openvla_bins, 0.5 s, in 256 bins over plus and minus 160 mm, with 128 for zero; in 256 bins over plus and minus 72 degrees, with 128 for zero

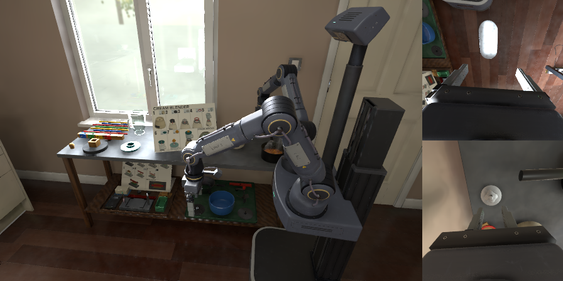R 353 -130 1703, 0 88 47, -7 47 -88, 40. L -60 239 922, 0 88 48, -19 47 -86, 110. Base. Camera 811, 0 -88 -48

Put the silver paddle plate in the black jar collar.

132 138 136 128 128 128 94 128 128 128 128 128 128 255 128 128 128
